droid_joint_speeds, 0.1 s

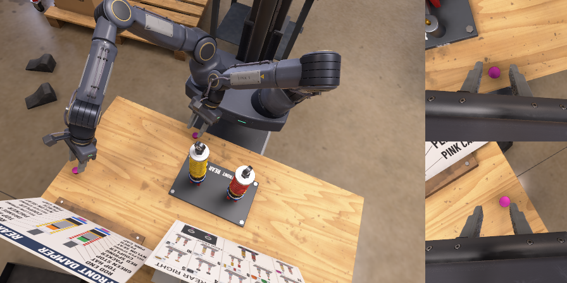R joints 31 43 37 75 -68 54 49, 644 -374 75, 42 -20 -89, -44 -90 0, 42. L joints -23 41 38 122 -83 51 98, 350 -83 53, 46 -17 -87, -35 -94 0, 42. Torso joints 375. Base. Camera 799 99 916, -45 -11 -89, -39 92 8

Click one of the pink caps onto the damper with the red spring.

[0.24, 0.19, 0.05, -0.17, 0.04, -0.29, -0.59, 0.61, 0.00, 0.00, 0.00, 0.00, 0.00, 0.00, 0.00, 0.62, 0.000, 0.000, 0.000, 0.00]
